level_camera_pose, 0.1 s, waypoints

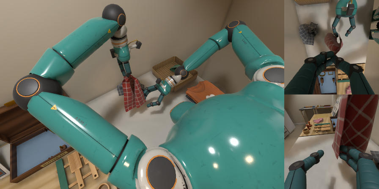R -19 597 414, -80 44 -41, -46 0 89, 39, tips 0 -29 146, 12 28 147, -12 28 147. L -100 411 442, 0 100 -1, 42 -1 -91, 0, tips 0 6 145, 12 -2 147, -12 -3 147. Base. Camera 1545, -6 79 61, 100 8 0
R495649354420544459454500589039t500500500i500500500m500500500 L475603360500600499542499409000t500500500i500500500m500500500 B500500500

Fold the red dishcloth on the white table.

R492650352420544458454500589039 L475603360500600500542499409000t500486493i500512494m500512494
